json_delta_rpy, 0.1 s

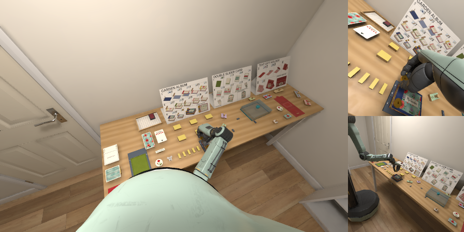R 521 -289 94, 0 1 -100, 98 20 1, 16, tips 19 37 149, 31 70 150, 8 73 150, -13 52 67. Base. Head -10 52. Camera 104 -14 928, 61 -11 -79, -17 -98 0

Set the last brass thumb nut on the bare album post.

{"arm": {"position": {"x": -3.2, "y": -8.1, "z": -5.9}, "grip": 0.01}}
